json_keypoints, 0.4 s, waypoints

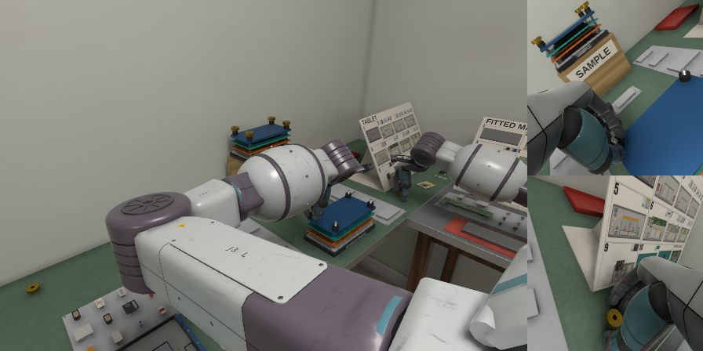R 613 -678 870, -1 0 -100, 64 -77 -1, 44, tips 21 26 153, 33 90 154, 9 90 154. L 667 -229 954, 3 -3 -100, -96 29 -4, 7, tips 21 -42 152, 34 -70 154, 9 -70 154. Base. Camera 151 390 1466, 69 -58 -44, -65 -76 -3
{"right": {"points": [613.9, -677.9, 990.4, 592.2, -653.2, 870.7, 633.0, -702.2, 870.2], "thumb": [20.8, 26.1, 153.0], "index": [33.4, 90.0, 154.4], "middle": [9.3, 90.4, 154.3]}, "left": {"points": [662.7, -225.2, 1074.1, 653.7, -225.3, 953.7, 679.8, -233.1, 954.8], "thumb": [21.1, -42.4, 152.5], "index": [34.5, -70.3, 154.4], "middle": [8.8, -69.7, 153.6]}, "base": [0.0, 0.0, 0.000]}

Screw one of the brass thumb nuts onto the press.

{"right": {"points": [613.9, -678.0, 989.4, 599.8, -662.7, 869.6, 625.4, -692.8, 869.3], "thumb": [21.4, 39.4, 153.1], "index": [33.5, 77.2, 154.6], "middle": [9.3, 77.1, 154.3]}, "left": {"points": [663.1, -226.2, 1074.1, 653.2, -226.1, 953.7, 681.0, -234.1, 954.8], "thumb": [21.1, -41.4, 152.5], "index": [35.1, -70.8, 154.6], "middle": [8.8, -70.0, 153.0]}, "base": [0.0, -0.1, 0.000]}
